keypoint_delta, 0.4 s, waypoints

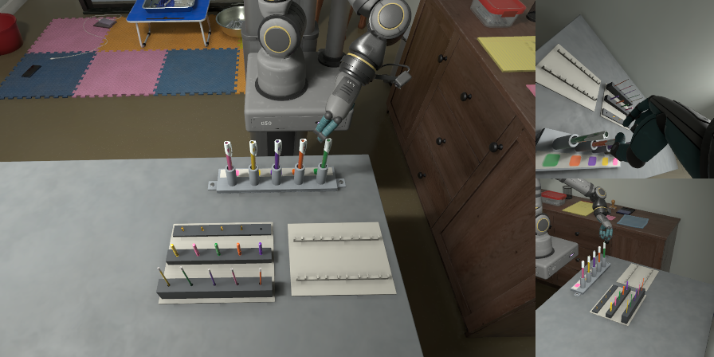R 98 444 454, -30 95 4, -49 -12 -86, 6, tips 15 26 91, 15 53 92, 5 36 62. Base. Camera 602, -1 79 62, 100 2 0

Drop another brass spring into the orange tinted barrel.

R433502442499496518489496514t500500500i500499500m500500500 B500500500
